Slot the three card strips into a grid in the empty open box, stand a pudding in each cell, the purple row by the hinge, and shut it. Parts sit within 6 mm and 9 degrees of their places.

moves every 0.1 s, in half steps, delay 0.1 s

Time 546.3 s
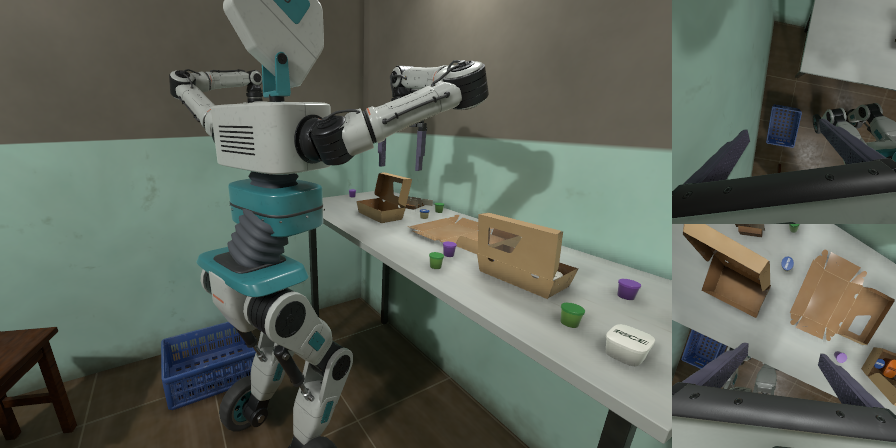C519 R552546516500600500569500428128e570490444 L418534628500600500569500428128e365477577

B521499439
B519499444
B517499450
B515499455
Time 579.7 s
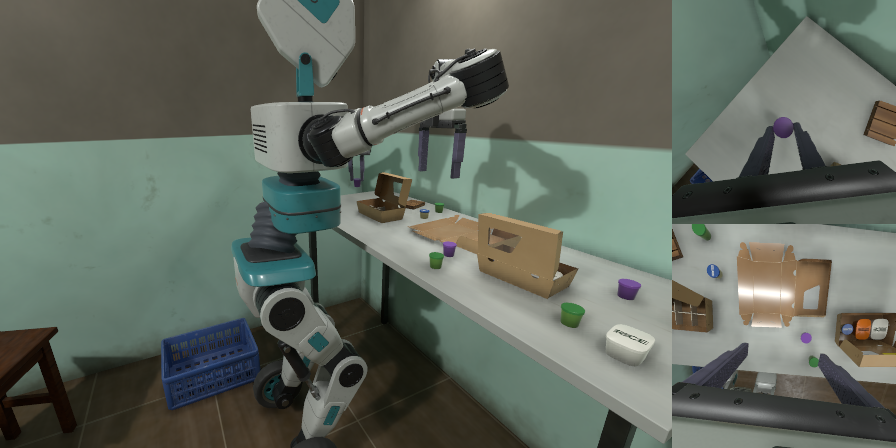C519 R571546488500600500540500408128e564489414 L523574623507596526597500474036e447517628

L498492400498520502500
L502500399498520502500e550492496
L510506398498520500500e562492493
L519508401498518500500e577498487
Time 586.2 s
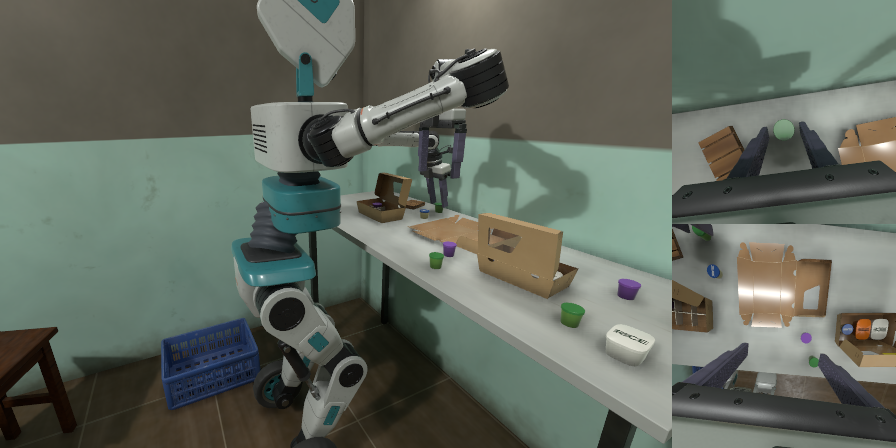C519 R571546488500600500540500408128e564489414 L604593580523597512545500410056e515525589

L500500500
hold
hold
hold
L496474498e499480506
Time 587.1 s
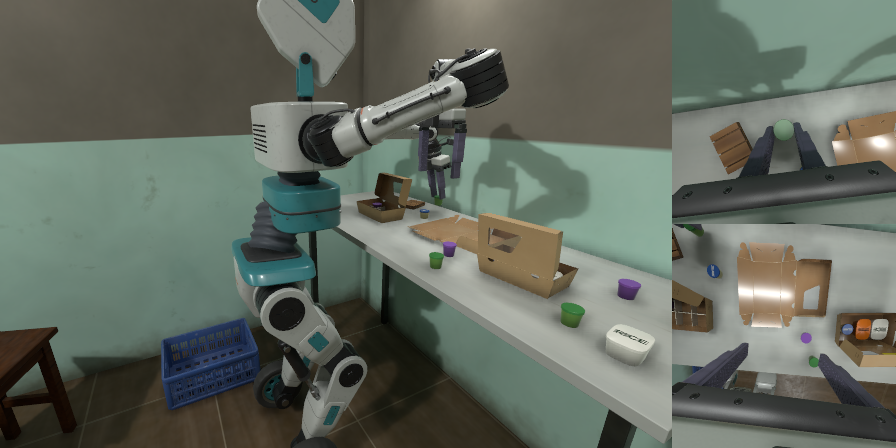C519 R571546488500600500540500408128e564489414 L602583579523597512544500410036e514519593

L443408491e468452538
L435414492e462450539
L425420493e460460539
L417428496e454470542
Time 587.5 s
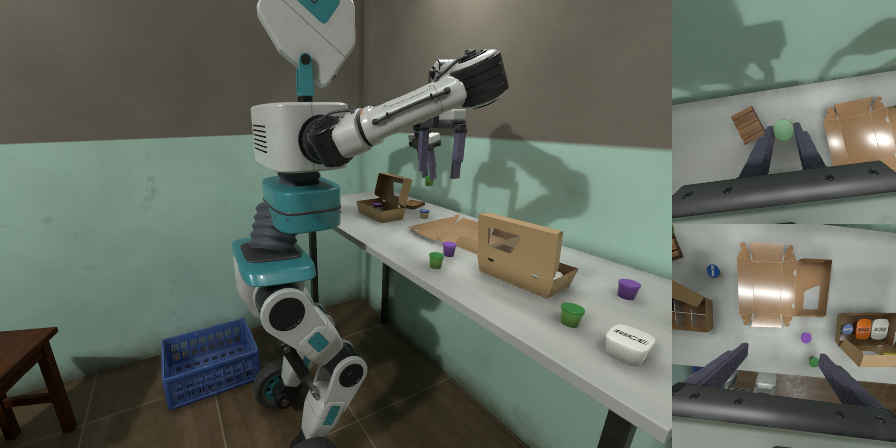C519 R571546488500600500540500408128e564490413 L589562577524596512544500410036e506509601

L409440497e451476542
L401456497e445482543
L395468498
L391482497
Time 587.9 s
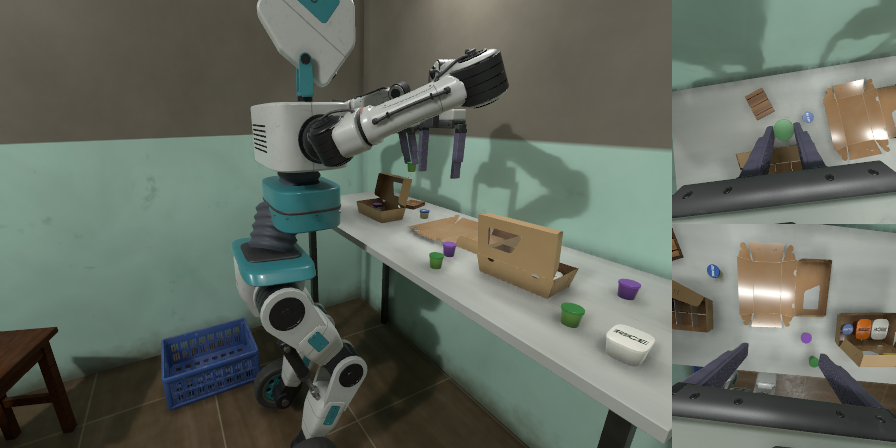C519 R571546487500600500540500408128e564490413 L570549576524596512544500410036e495503611

L389496495
L391516497
L397534498
L411558500e439520527
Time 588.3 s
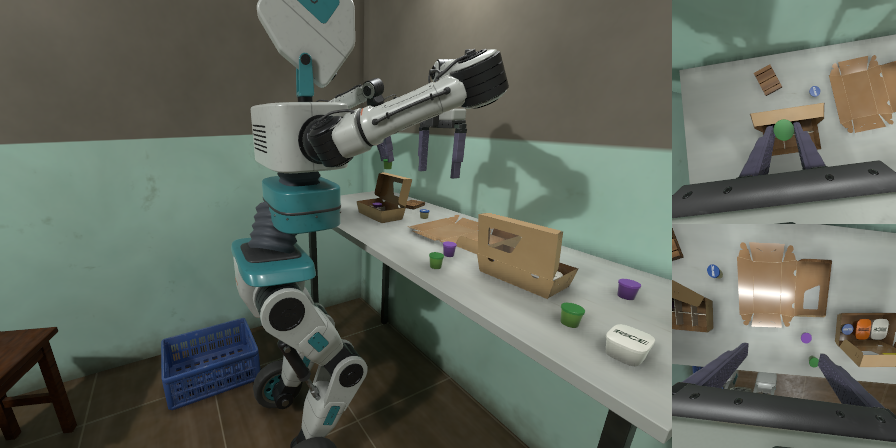C519 R571546488500600500540500408128e564490413 L546548575525596512544500410036e480504620

L432578504
L459592507
L481594510
L495580511
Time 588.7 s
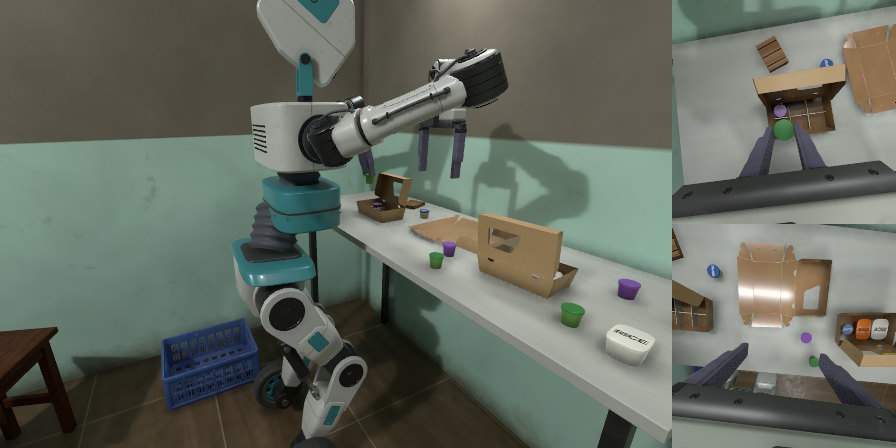C519 R571546488500600500540500408128e564490413 L531564576524596512545500410036e468511625

L503558508
L502530504
L502508502
hold
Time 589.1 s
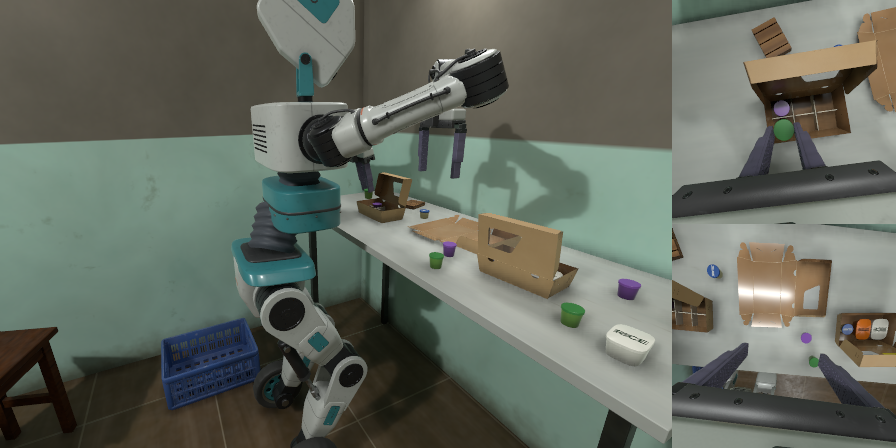C519 R571546488500600500540500408128e564489413 L531577577523597512545500410036e466517626

hold
L498520500
L498542500500498502500
L498550500
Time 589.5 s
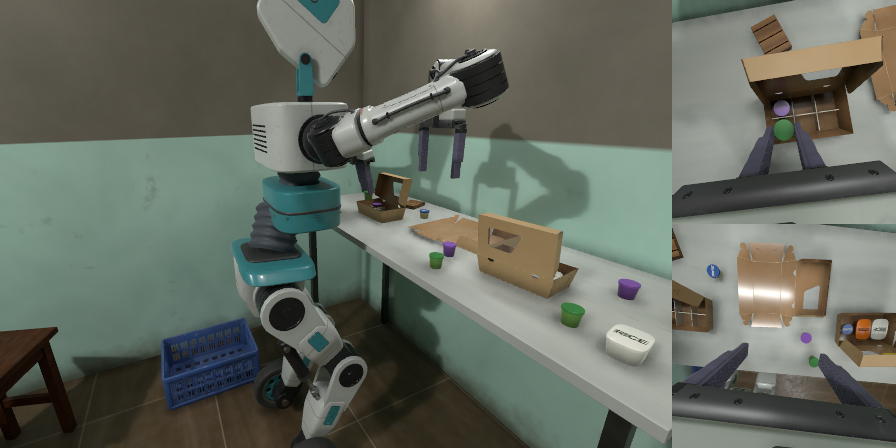C519 R571546487500600500540500408128e564489414 L531580578523597512545500411036e466518626

L500548500
L500542500
L500534500
L500524500
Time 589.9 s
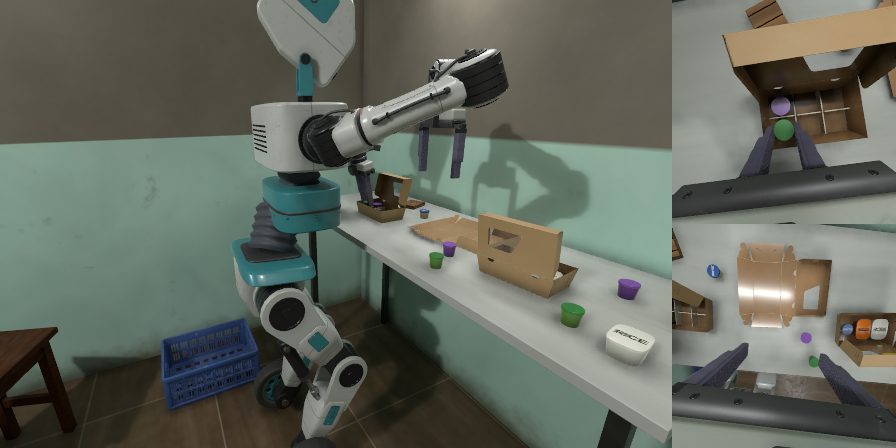C519 R571546488500600500540500408128e564489414 L531590578522597512545501411036e466523626

L500514500500500498505
L500506500
hold
hold
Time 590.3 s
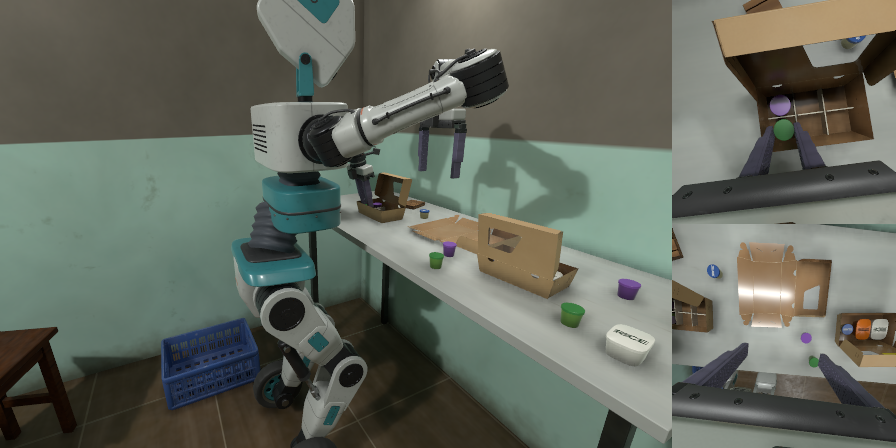C519 R571546488500600500540500408128e564489414 L531593578523597512545500411036e466525626

hold
hold
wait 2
R505522489502494496500 L500476500e500480502
R509546475503488492460 L500452502
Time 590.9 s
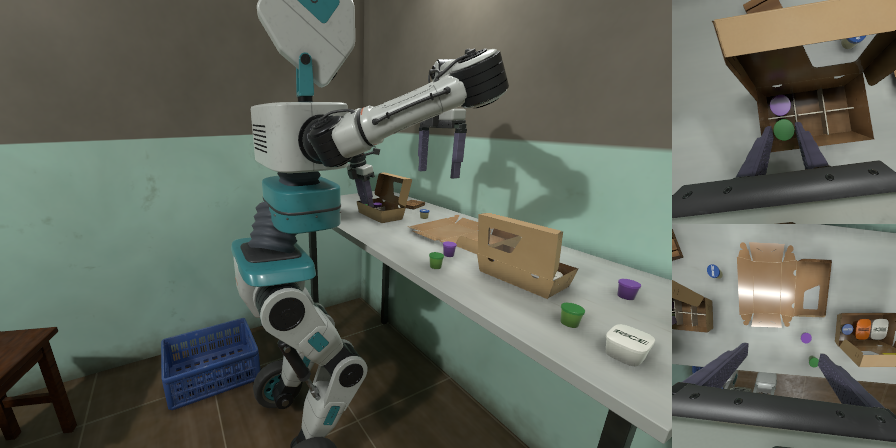C519 R572546487501600500541500409128e564489414 L530593578523597512545500411041e466525626

R514564464507480489460 L499446510
R515576460509474487460 L497450527498500502529
R515580458510472485500 L490454552
R515578460510472485460 L483458575500500500500
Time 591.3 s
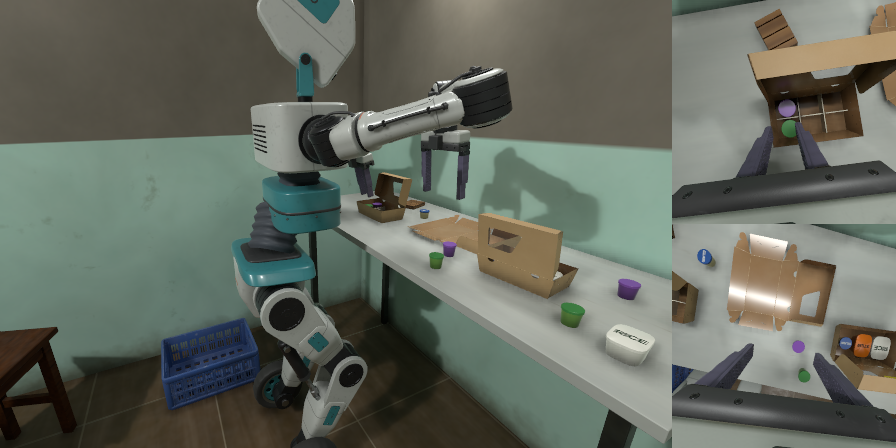C519 R575561479509599506555500417098e562498403 L530581582522597511545500411041e463519627

R514574462510474485468 L480462585
R514568464511478487500 L480468587
R511554471507484491500 L492474589
R508538479504488496500 L505478592
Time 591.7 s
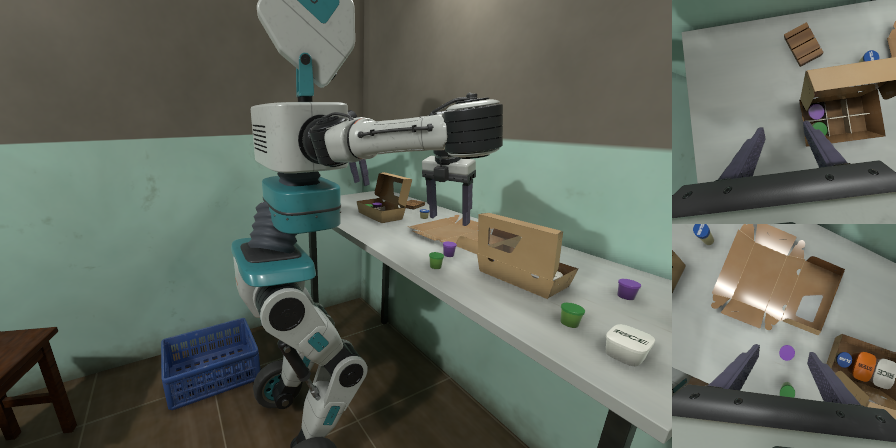C519 R578577471517597517570500428080e553510387 L526573601523597511545500411070e446517628

R505520489502494498500 L512482589
L513488579
L509492561
L505496544
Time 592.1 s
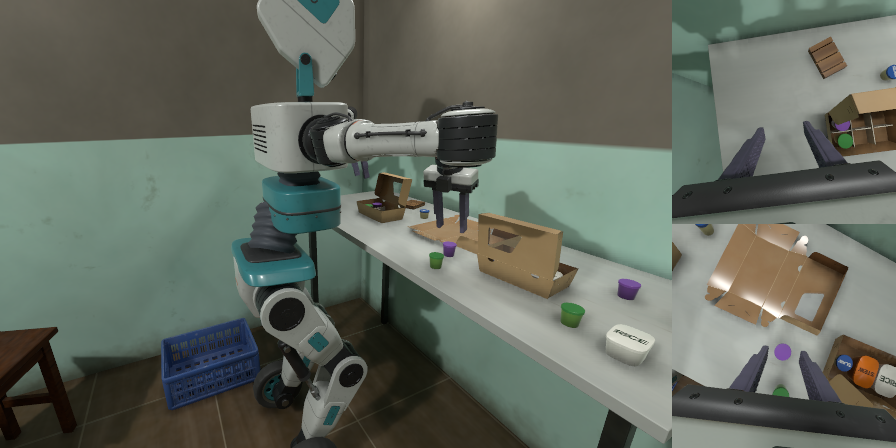C519 R579581469518597519573500431056e549513383 L528569619522597511545500411070e441517628

R500500500 L503498522
L501500506
hold
hold
R498528500
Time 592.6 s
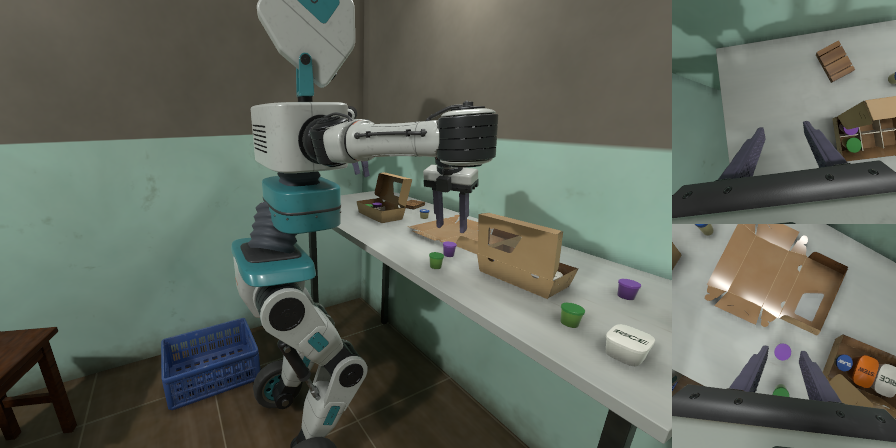C519 R579581469518597519573500431056e550513383 L528569623523597511545500411070e440517628

R498552500
R498552500e502506500
R500542500
R500526500
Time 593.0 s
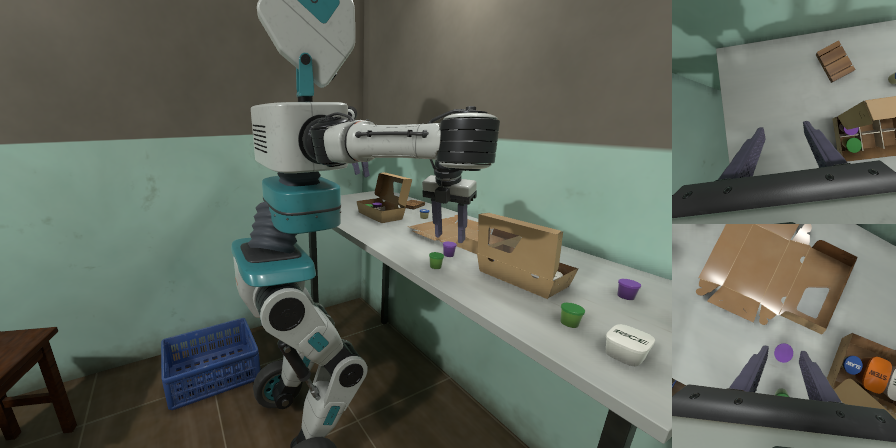C519 R578590469518597519573500431056e550515384 L528569623522597512545500411070e440517628

R500514500
R500506500
hold
hold
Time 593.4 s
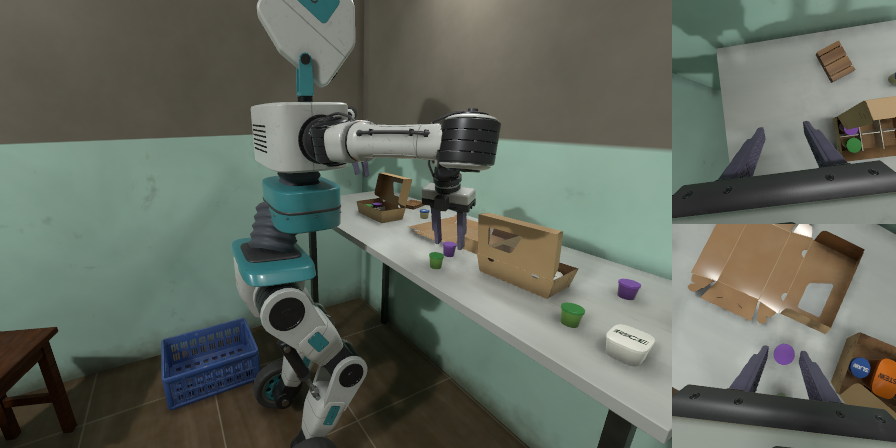C519 R578594469518597519573500431056e551515384 L528569623523597512545500411070e440517628

R500498500500500500477
hold
R500500500
hold
hold
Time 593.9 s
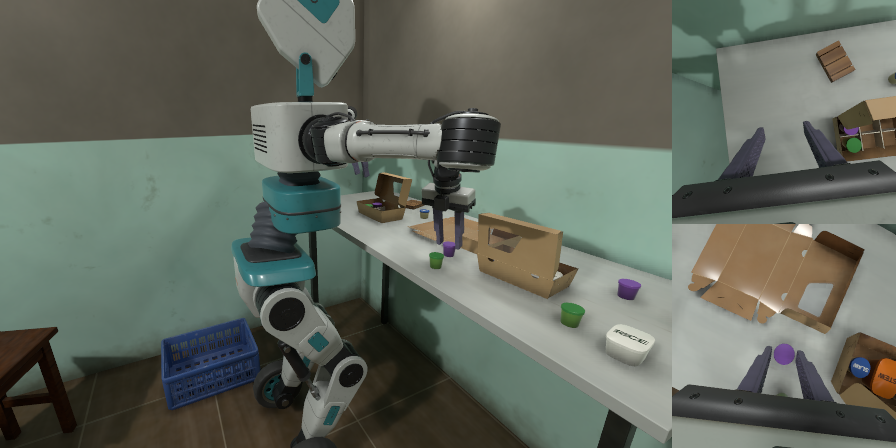C519 R578593469518597519573500431037e551515384 L528569623523597512545500411070e440517628

hold
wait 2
R498478502500502500500
R495454509500506500500
R484444532500512500500
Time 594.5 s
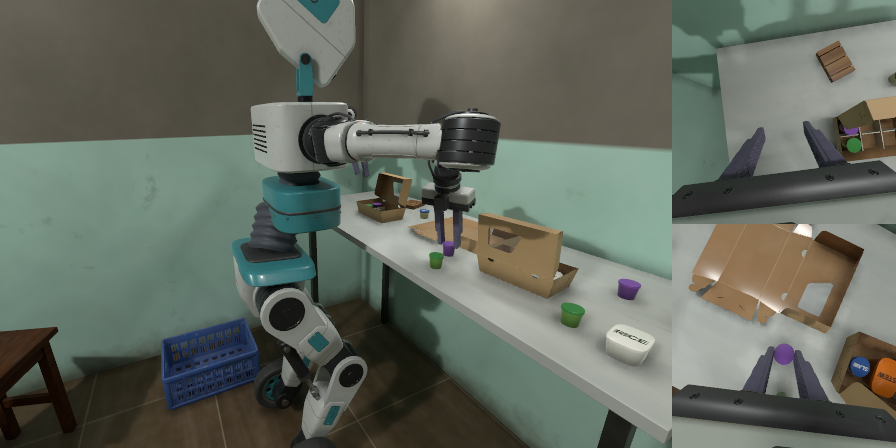C519 R578592469518597519572500431036e550515384 L528569623522597512545500411070e440517628

R470448558500518500500
R463458577500522500500e562462581
R456468588500524500500e566456603
R453474594500526500500e562458622
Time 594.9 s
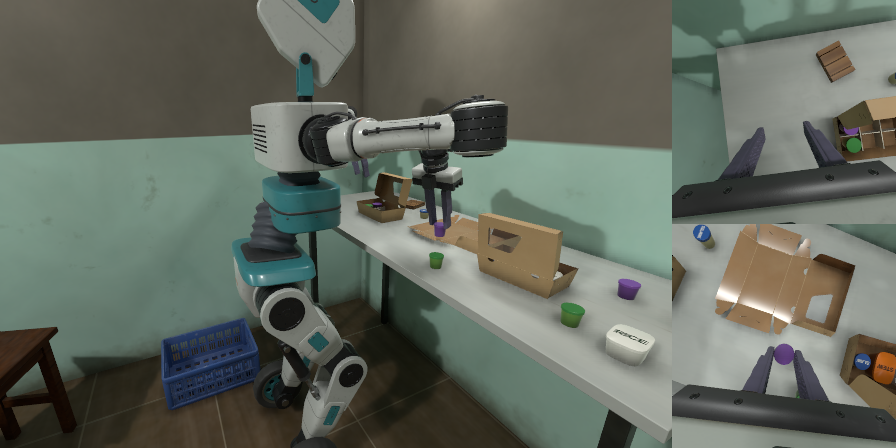C519 R572581481520597516563500422036e559509395 L528569623522597512545500411070e440517628

R451478594500528502500e551464631
R448482593502530502500e538468633
R446484593502530500500
R444486591502530500500
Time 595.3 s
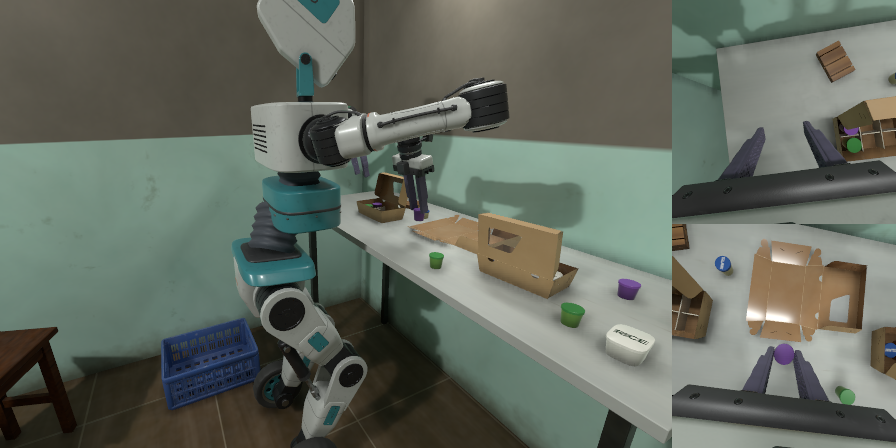C519 R561575501523597511545500411036e571500423 L528569623522597512545500411070e440517628

R446486591502528500500
R453490596502528502500
R461498599500528502500
R478506603500528500500e467498615
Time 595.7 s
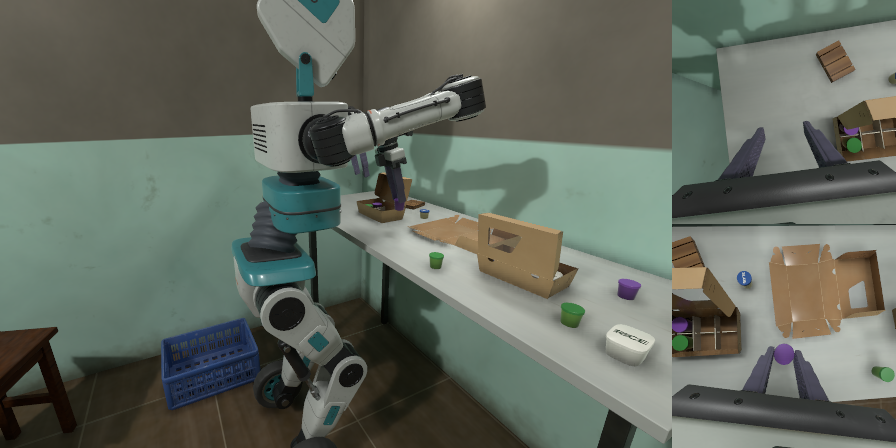C519 R550573522525597506524500403036e570496453 L528569623522597512545500411070e440517628

R490510606502526500500
R500512603502524500500
R507516594502520500500
R513516577502516500500
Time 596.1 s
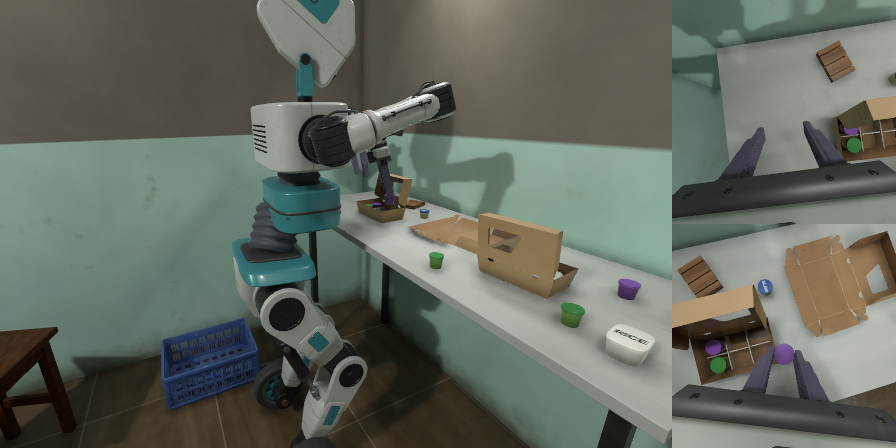C519 R546574544526597500503499400036e562498478 L528569623522597512545500411070e440517628

R513512557504510500500
R508508531504504498500 L500500500
R505502509
hold
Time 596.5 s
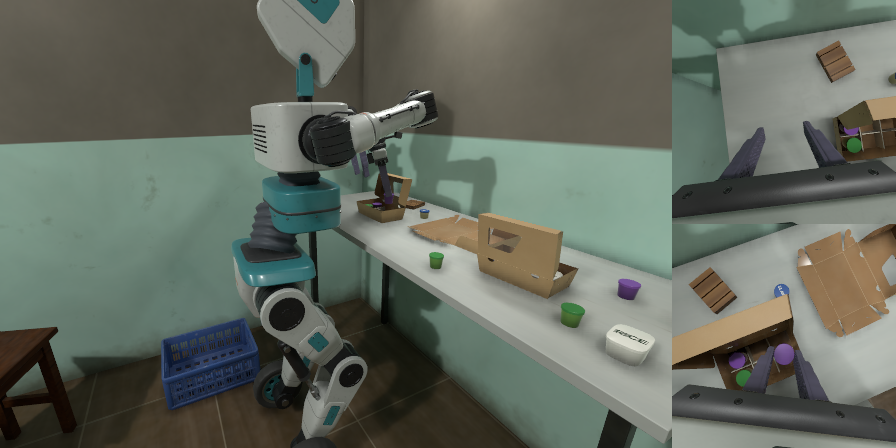C519 R548577557526597498494500400036e556502488 L528569623522597512545500411070e440517628

hold
R502500500
hold
R504508502
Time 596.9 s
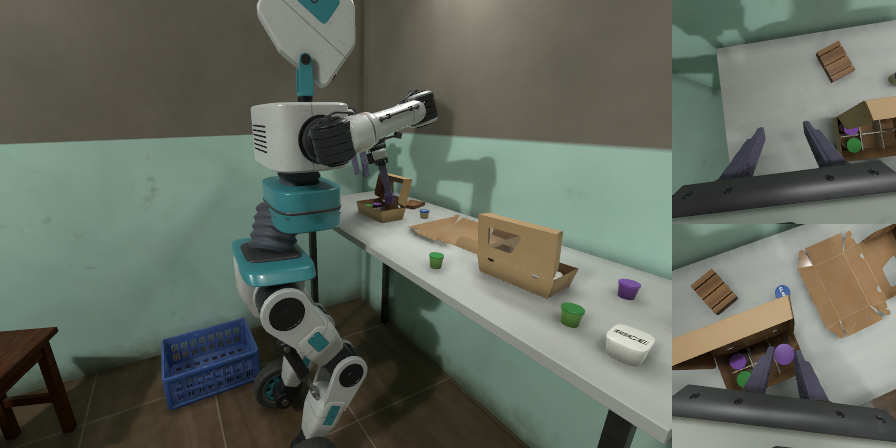C519 R548577557526596499494500400036e556501488 L528569623523597512545500411070e440517628

R511520507500500502500
R515530508
R513532507
R511532505
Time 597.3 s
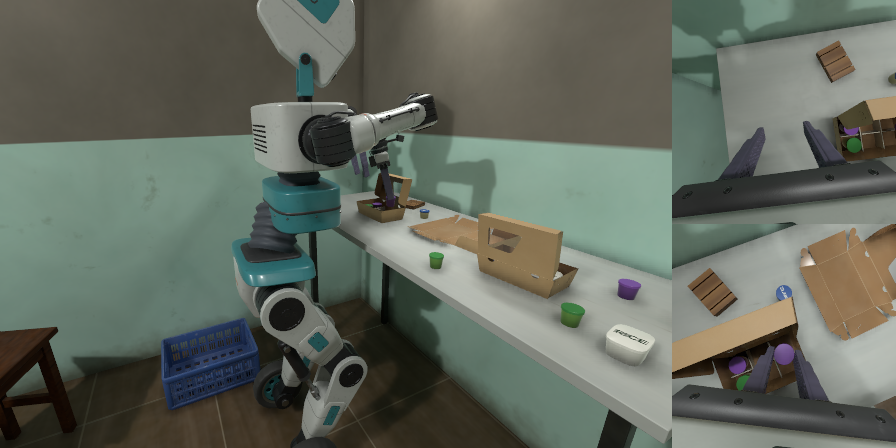C519 R550581558525597499494500400036e556504489 L528569623523597512545500411070e440517628

R506536503
R504536504
R504534504
R502528502
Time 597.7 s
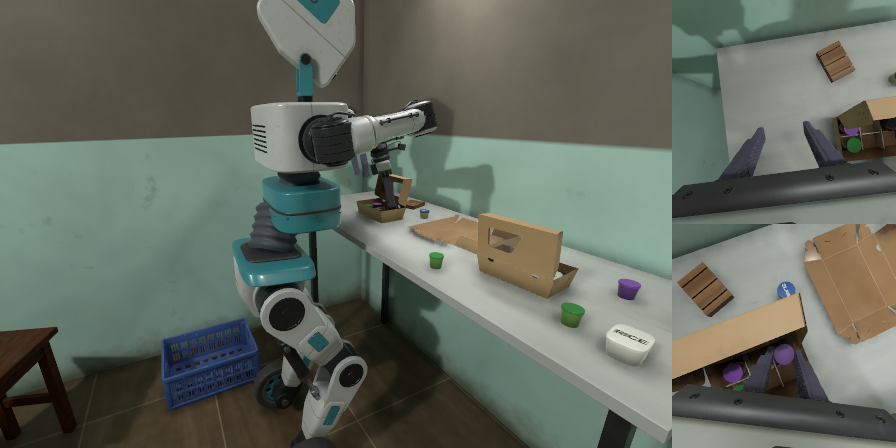C519 R552589559525597499494500400036e556508490 L528569623523597512545500411070e440517628

R500518500
R500510500500500500505
hold
hold
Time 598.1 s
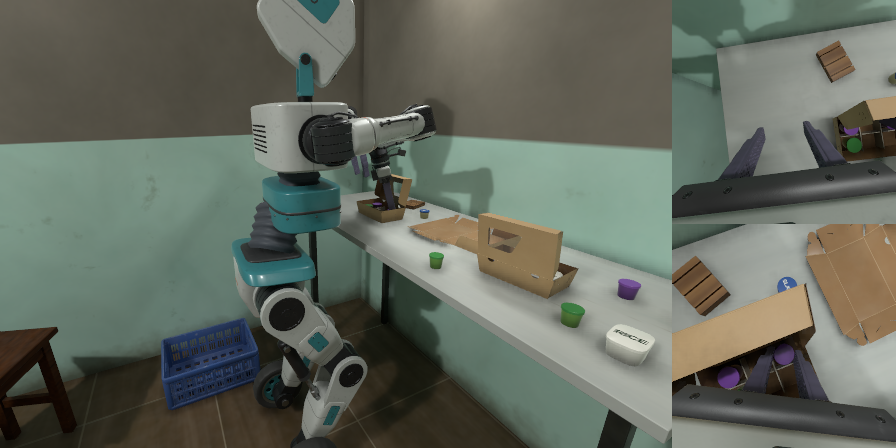C519 R552593559525597499494500400036e556511490 L528569623523597512545500411070e440517628

hold
hold
hold
hold
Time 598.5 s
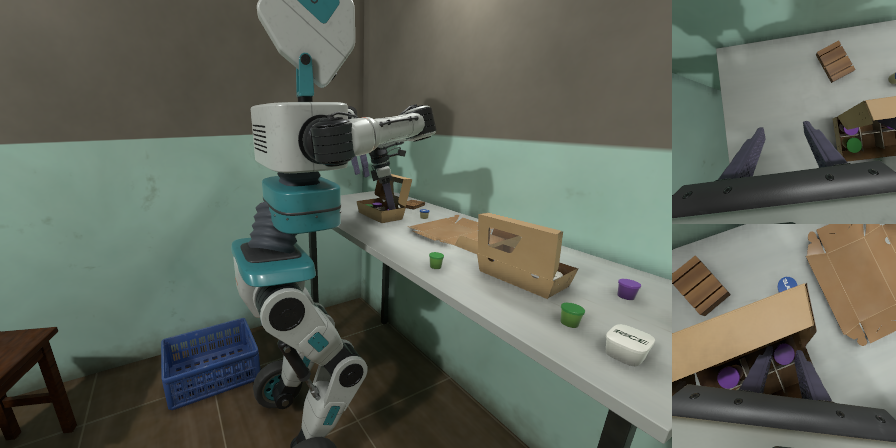C519 R552593559525597499494500400041e556511490 L528569623523597512545500411070e440517628

hold
R490472499
R482444498
R479424490500502498500
R481418478498504498515
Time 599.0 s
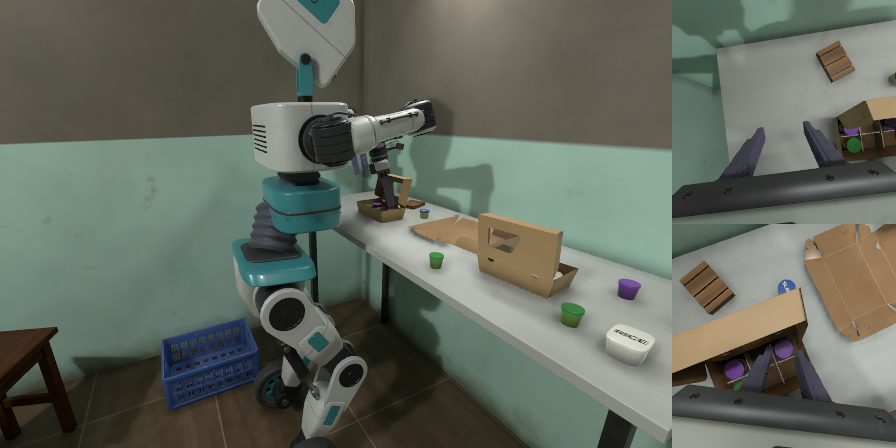C519 R550585559526597499494500400041e556507490 L528569623523597512545500411070e440517628

R495430454498506500500
R510452432500506500500
R526476414500508498500
R537492403498508498500
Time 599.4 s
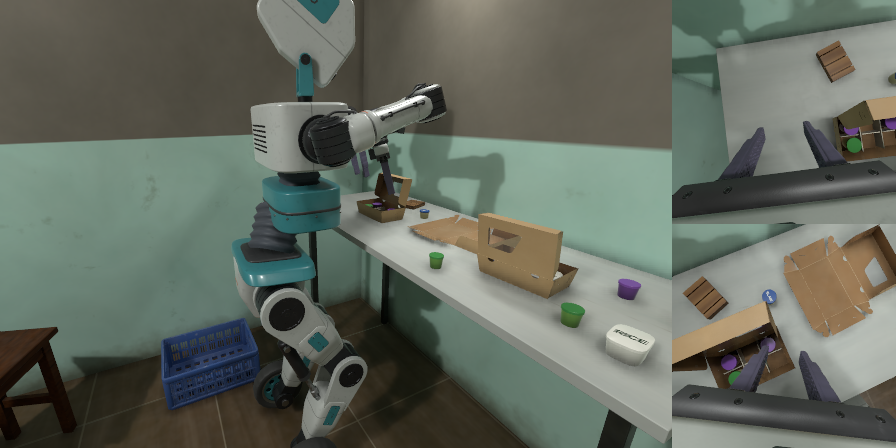C519 R550572547527596498490501401056e559498482 L528569623523597511545500411070e440517628

R545504400498508498500
R549512400498510498500
R551516401498510498500
R551516403498508498500
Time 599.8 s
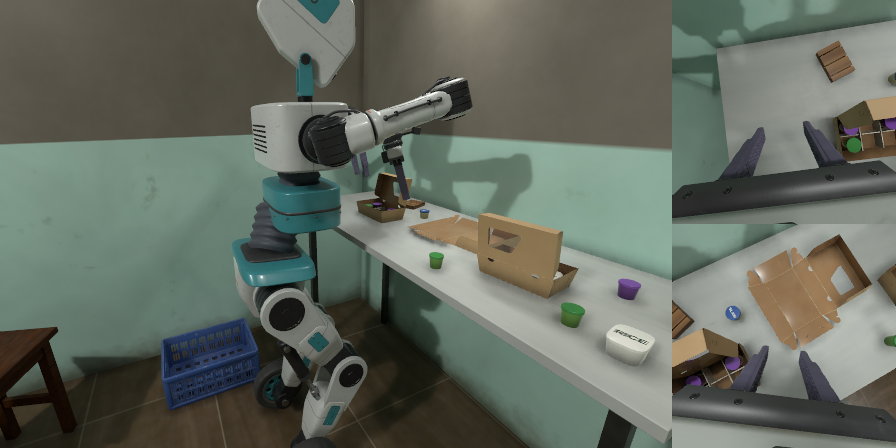C519 R560573526528596496483501401056e568496462 L528569623523597511545500411070e440517628

R553514403498508498500e515502402
R553510405498510498500e507502403
R558508407498510498500e501506403
R560506408498510498500e495510404
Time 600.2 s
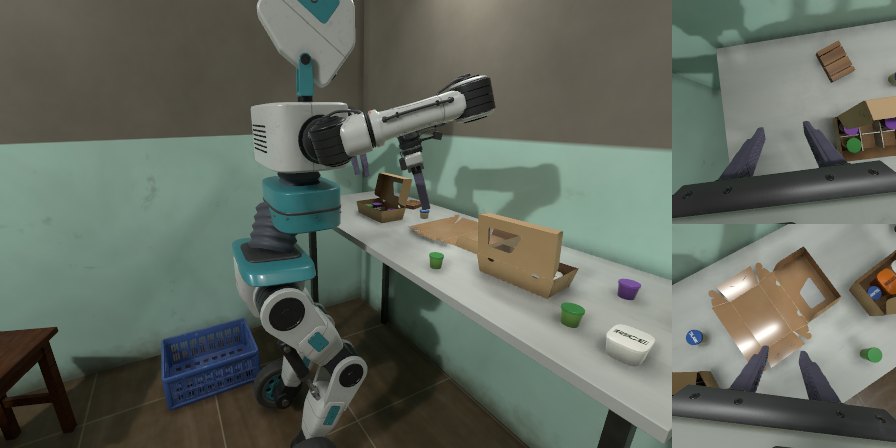C519 R572575505529595494477501403056e572497440 L528569623523597511545500411070e440517628

R562504410498510498500e488508411
R566504412498510498500
R573504419498510496500
R576506423498510496500
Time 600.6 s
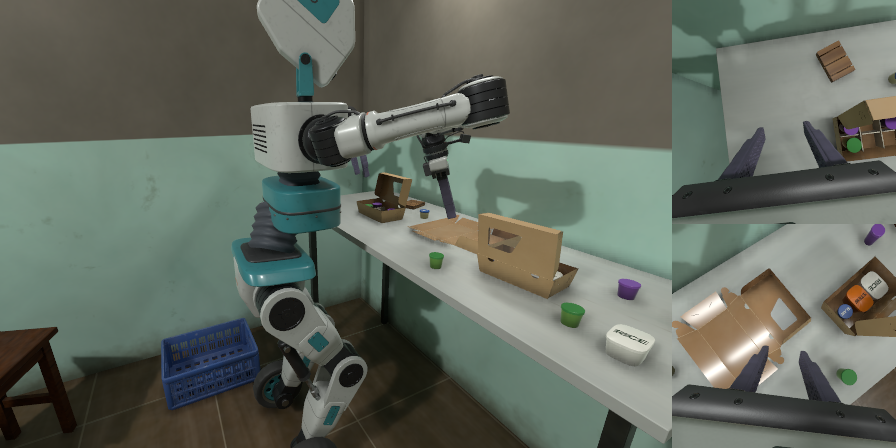C519 R586576485529595491470500405056e569500419 L528569623523597511545500411070e440517628

R578508423498510498500
R576506423498510498500
R575506421500508496500
R575504421500508496500e477508456
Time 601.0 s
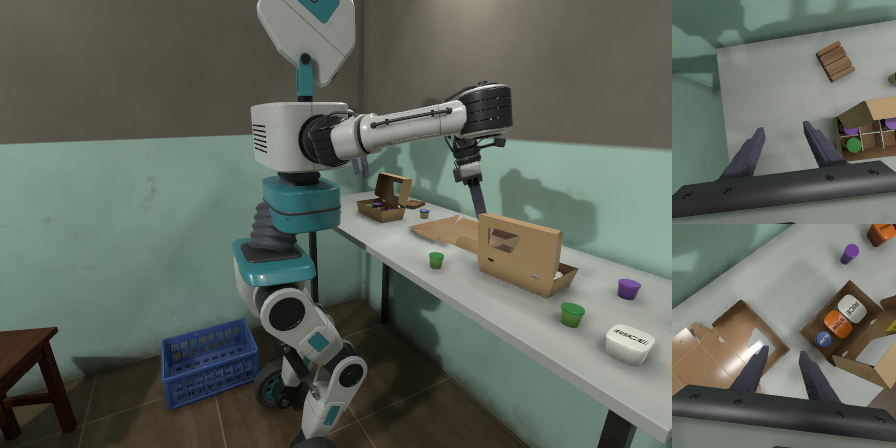C519 R604578468530595488463500407056e565504405 L528569623523597511545500411070e440517628

R573504419498510498500
R573504419498510496500
R573504419498508496500
R573504419500508496500
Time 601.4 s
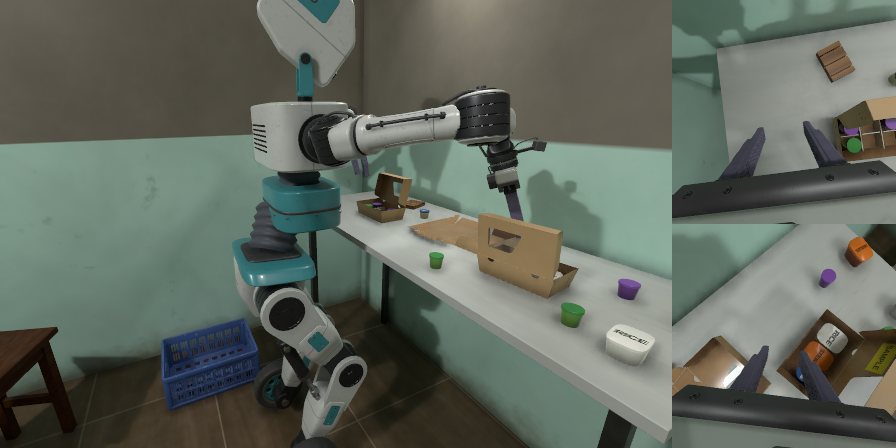C519 R620579450531594485457500410056e560506397 L528569623523597512545500411070e440517628

R571504419500508498500
R573502419498508498500
R573502419498508496500
R571504421500508496500e507500509
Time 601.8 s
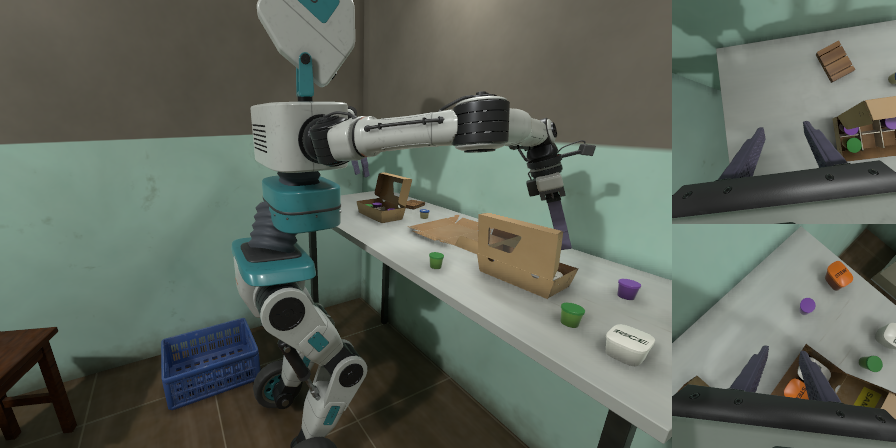C519 R636580432531594483451500413056e559509395 L528569623523597512545500411070e440517628

R570502423500508496500
R566500428498506496500
R561502433498506498500
R554502441500506498500
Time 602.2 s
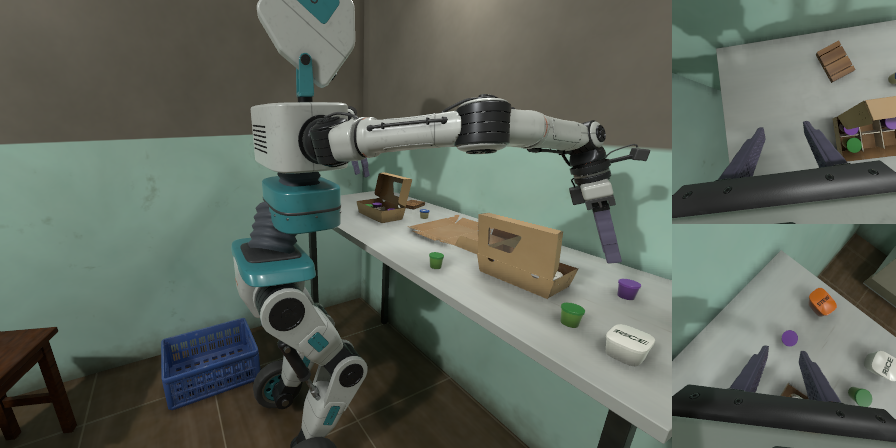C519 R651581415531593480446500416056e561510398 L528569623523597512545500411070e440517628

R532500466
hold
hold
R500500502
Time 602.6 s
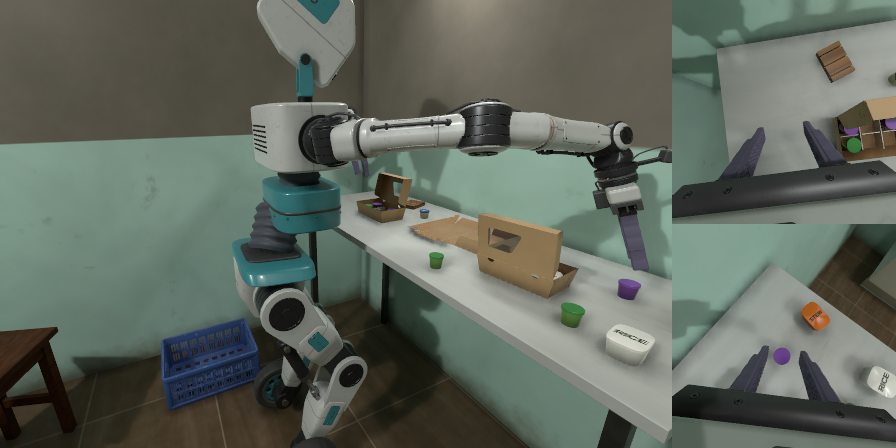C519 R657581408531593480445500417056e564511402 L528569623523597512545500411070e440517628

R500506502
R498528504498500498500
R497550506
R498552502
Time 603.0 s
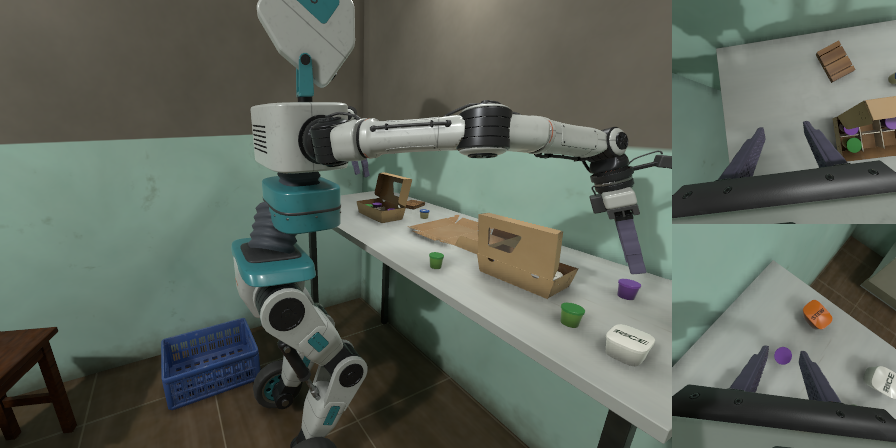C519 R657585409532592479445500417056e564512402 L528569623523597512545500411070e440517628

R500542502
R500526502
R498514500
R500506500
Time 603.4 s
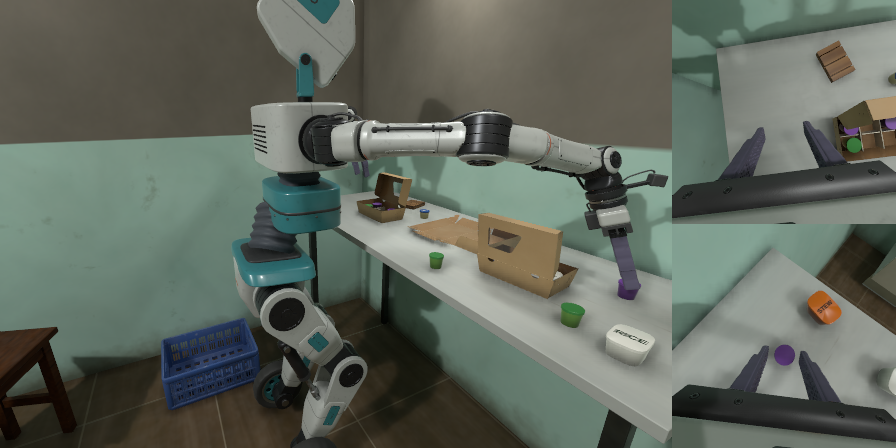C519 R657593409532592479445500417056e565515402 L528569623523597512545500411070e440517628

hold
R500500500
R500500500500500500478
hold
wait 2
